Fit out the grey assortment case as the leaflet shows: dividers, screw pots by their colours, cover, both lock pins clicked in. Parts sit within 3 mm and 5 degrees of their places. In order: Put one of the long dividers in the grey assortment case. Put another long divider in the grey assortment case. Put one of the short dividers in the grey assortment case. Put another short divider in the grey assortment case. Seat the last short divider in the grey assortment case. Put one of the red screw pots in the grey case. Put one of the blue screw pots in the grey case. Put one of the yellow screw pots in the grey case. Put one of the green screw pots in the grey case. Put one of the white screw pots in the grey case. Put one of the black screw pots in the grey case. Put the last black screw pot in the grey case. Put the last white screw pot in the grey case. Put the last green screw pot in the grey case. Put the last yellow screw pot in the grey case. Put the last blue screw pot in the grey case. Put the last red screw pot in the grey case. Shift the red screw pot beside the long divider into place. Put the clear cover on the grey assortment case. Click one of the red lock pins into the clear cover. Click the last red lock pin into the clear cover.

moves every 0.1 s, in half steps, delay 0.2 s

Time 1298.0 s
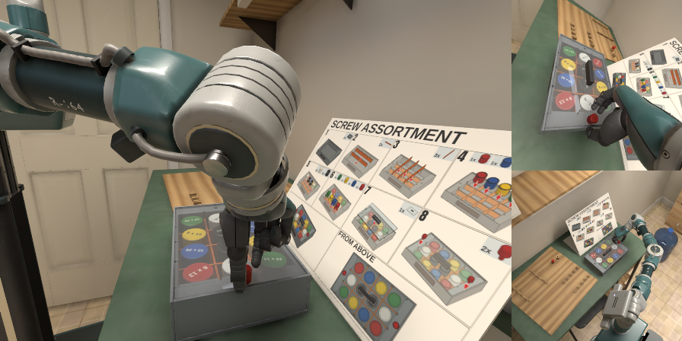C514 R498550320499600502520498598035t515521624i524571625m506571625r490541562l478540557e420489319

R495458503r500500502
R498440523500502500500r500500502l500500501
R506442560500504500500
R511458593499506498500r500499501
R516478611499506498500r500499501l501499501
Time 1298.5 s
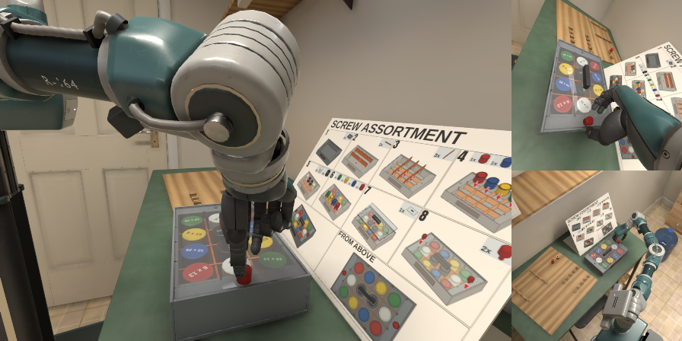C514 R498541323499600502521498598034t515522624i523571625m506571625r490541565l478540559e418485317

R516492615500506500500
R519500616500508500500
R518500614500508500500
R516500615499506498500
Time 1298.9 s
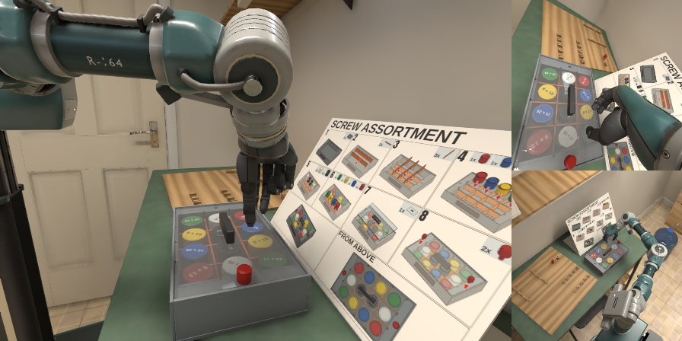C514 R502537345499600501525499597034t515522624i523571625m506571625r490540566l479539560e419485318

R516498615499506498500
R516498615499508498500
R516498615502508499500e540520534
R518500614502506499500e540518538
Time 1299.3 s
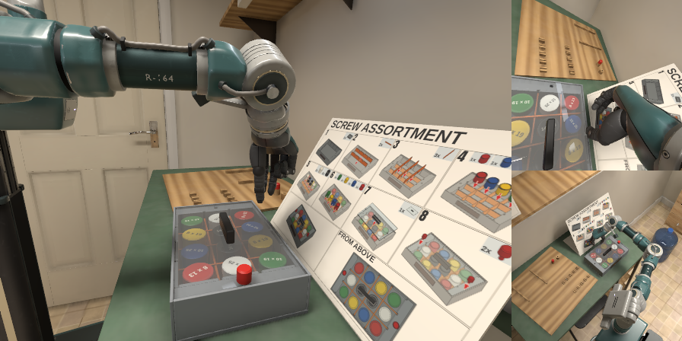C514 R506537369499600501530500595034t515522624i523571625m506571625r490540566l479539560e425490322

R517500613499506498500
R518500614499508498500
R516498615499508498500
R516498615499508498500
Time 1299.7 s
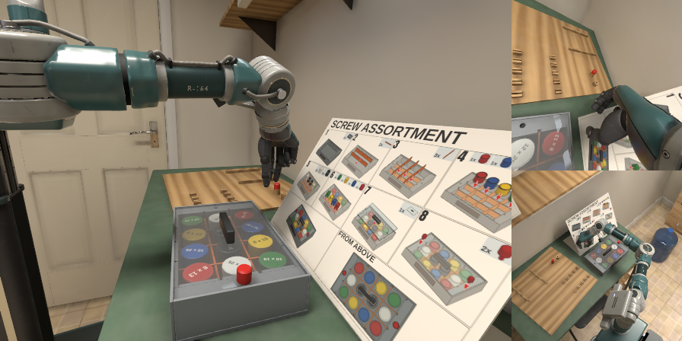C514 R510537392499600501535500594034t515522624i523571625m506571625r490540566l479539560e434494331

R518498614499506498500
R518498614499506498500
R518500614499508498500e543510577
R517502613501508497500e539506577
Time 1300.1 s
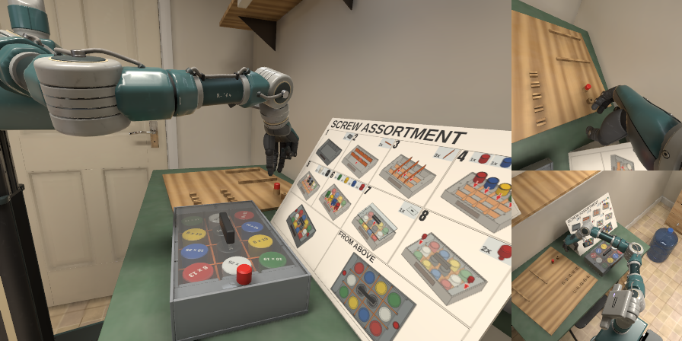C514 R514537416499600500539500592034t515522624i523571625m506571625r490540566l479539560e443498345

R514518603501506497500e535508577
R512542586500504500500
R508560559500504500500
R500566527
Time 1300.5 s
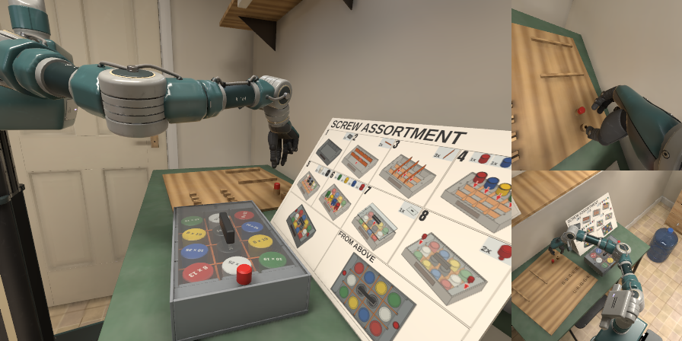C514 R518540438499600500543500590034t515522624i523571625m506571625r490540566l479539560e450499361

R496550505
R496524497
hold
hold
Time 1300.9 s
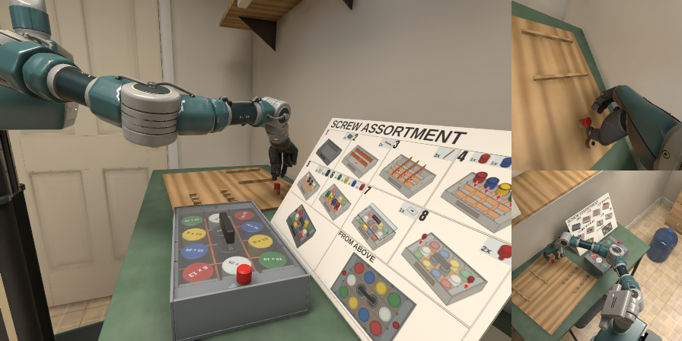C514 R519551443499600500545500589034t515522624i523571625m506571625r490540566l479539560e450504364

hold
R496510502t500503500i500499500m500499500
R496522500t500507499i500496499m500497499r500500499l500500499
R497530499t500502500i500499500m500499500r500501500l500501500
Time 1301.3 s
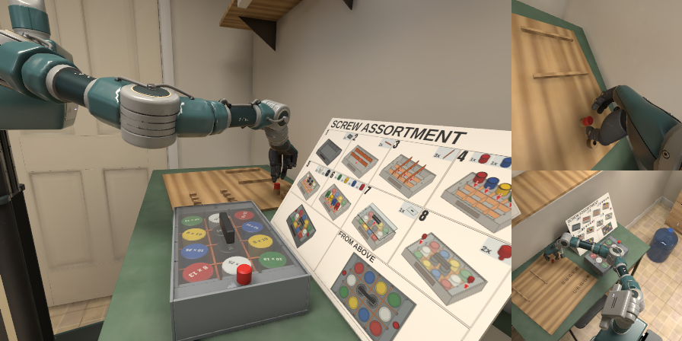C514 R519552443499600500545500589034t515522624i523571625m506571625r490540566l479539560e450504364

R497526499t500506498i500496499m500496499r500500499l500500499
R496518502t500498500i500500501m500500501r500500501l500500501
hold
hold
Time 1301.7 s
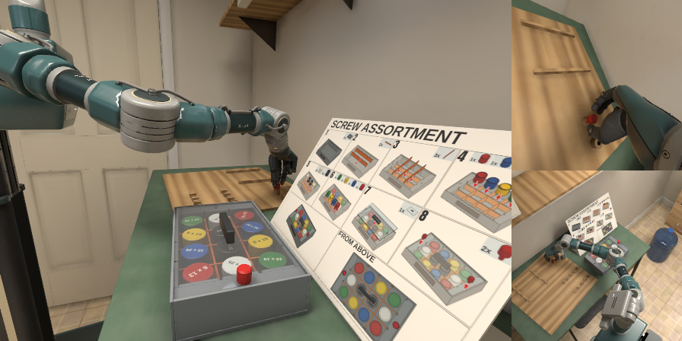C514 R519557443499600500545500589025t515528623i523568625m506568625r490540566l479539559e450507365

Ri500501500m500501500
Rt500501501i500495500m500496500
Rt500504501i500493500m500494500
Rt500504500
Rt500506500i500493500m500494500
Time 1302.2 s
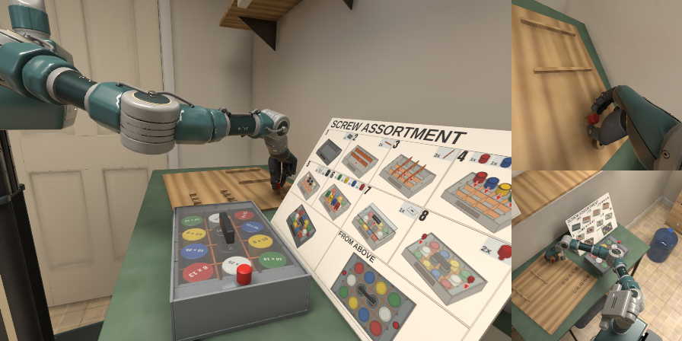C514 R519558443499600500545500589027t515525624i523567626m506567626r490540567l479539560e450507365

Rt500505500i500493500m500494500
Rt500504500i500493500m500494500
Rt500501499i500497499m500498499
Rt500506498i499496498m500498498r500500499l500500499
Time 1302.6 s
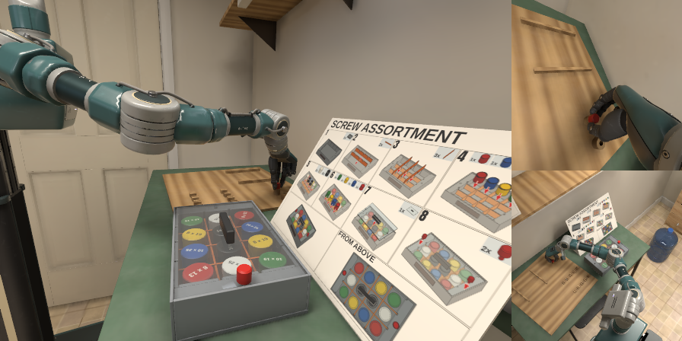C514 R519558443499600500545500589015t515530625i524559626m506560626r490540567l479539560e450507365

Rt501512497i499496498m500497498r500500497l500500497
Rt501513497i499495498m500496498l501500497
R496494500r500500497
R496470500i499494498m500495498r500500497l501501497
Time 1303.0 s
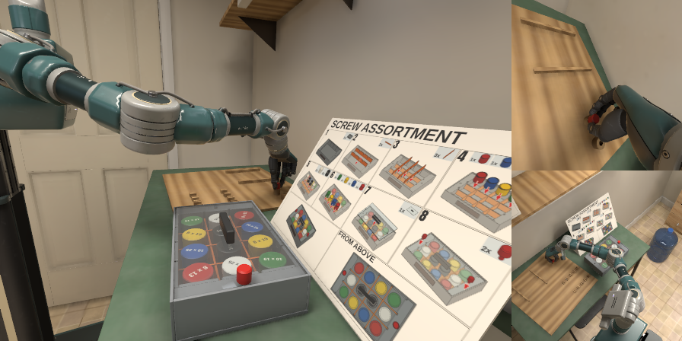C514 R519558443499600500545500589013t515531624i524558626m506560625r490540565l479539558e450507365

R497442499t501510497r500500497
R496414497r500500497
R489404488r500500497l500500498e506458481
R470420459
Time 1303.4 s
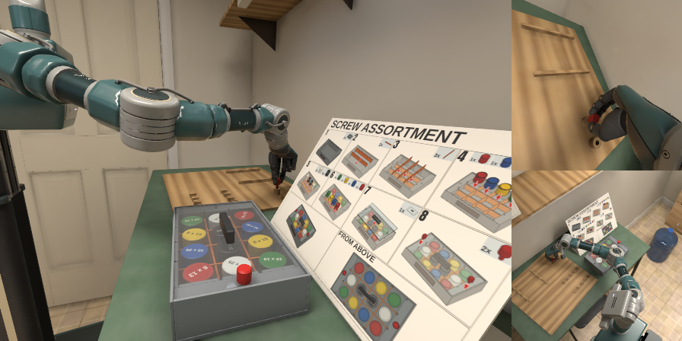C514 R519550443499600500545500589013t515532624i524558626m507560625r490540561l479540555e450503363

R450452429r500501497l500500498
R438480408
R434492406
R434500406r499501499l500501499
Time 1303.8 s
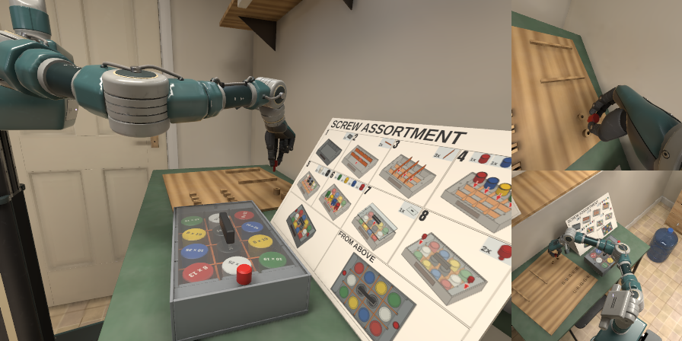C514 R513536433500600500545500589013t515532624i524558626m507560625r491540558l479540553e445497348

R433500408
R435500407
R434500406r500501499l500501499
R434500406501500502500
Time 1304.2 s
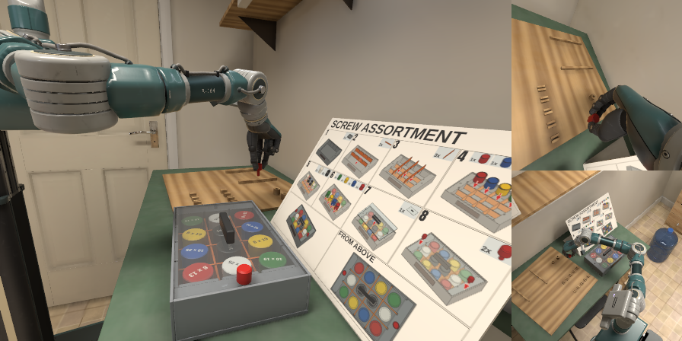C514 R500536413501600500545499589013t515532624i524558626m507560625r490541557l478541552e432493329

R434500406
R435506407
R439512412
R454528436
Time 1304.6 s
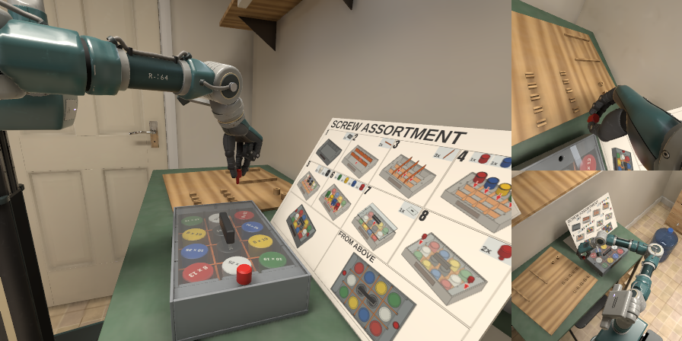C514 R487536393501600501545499589013t515532624i524558626m507560625r490542556l478542551e414482315

R472536463
R488530486
R496512497499500503500
hold
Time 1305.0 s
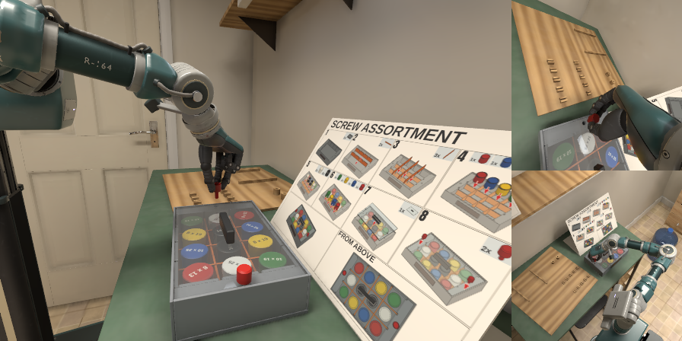C514 R479542381501600500545499589013t515532624i524558626m507560625r490542556l478542551e406475311

hold
R496496502502500499500
R497498504504500498500
R497502504
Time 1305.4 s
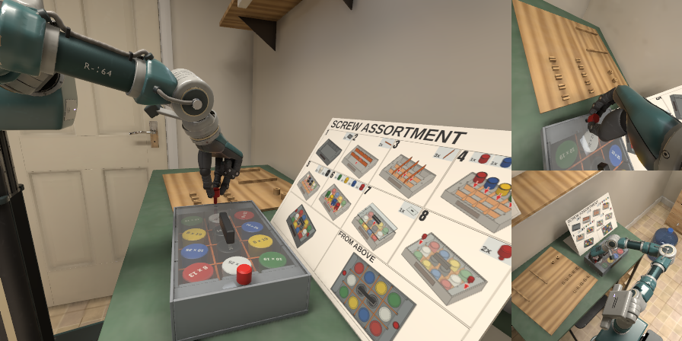C514 R479543381499600500545500589013t515532624i524558626m507560625r490542556l478542551e406475311

R497504504
R498506501
R498508501t502511497m499495498r500501499
R498508501
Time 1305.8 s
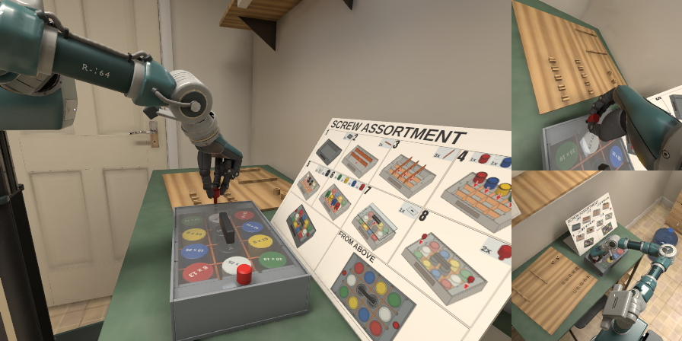C514 R479544382500600502545499589013t515532624i524558626m507560625r490542556l478542551e406475311

R496508502
R496508502
R496508502
hold
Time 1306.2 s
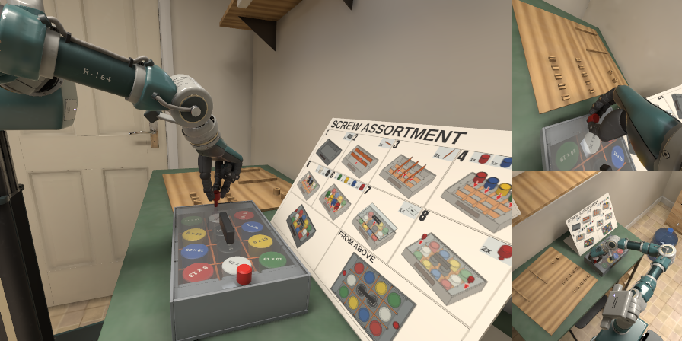C514 R479546381500600502545498589012t516532624i524558626m506559625r490543556l478542551e407476311

hold
hold
R498508501t502518494i498490496m500492497r500500501l500500501
R496512502t503528489i497485494m500488494
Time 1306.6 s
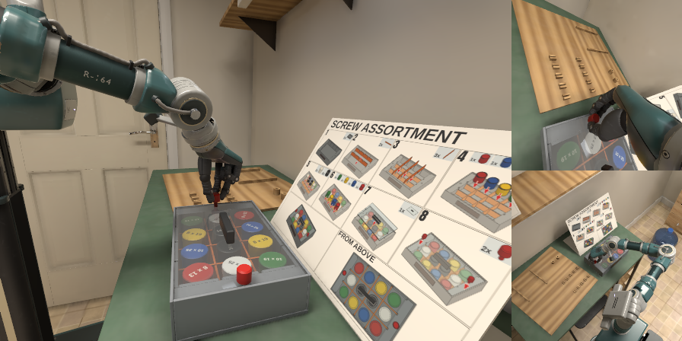C514 R479546381500600502545498589012t516532624i524558626m506559625r490543555l478542551e407476311

R496514502t503531487i497484494m499487494
R497516504m499486494
R496514502i496483493l501500499
R496516502
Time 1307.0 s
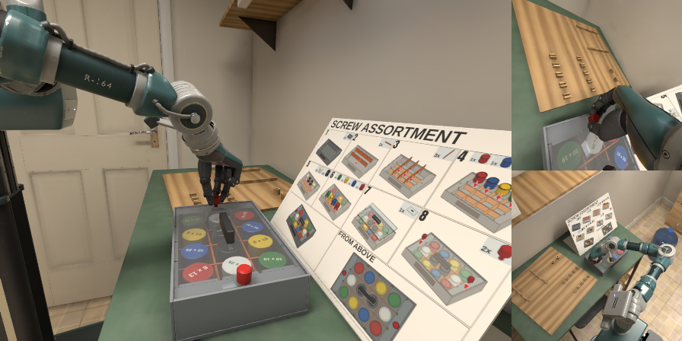C514 R479548382500600502545498589010t516533624i525557626m506558625r490543557l478542552e407476311

R496520502r499500499
R498522501
R498520501
hold
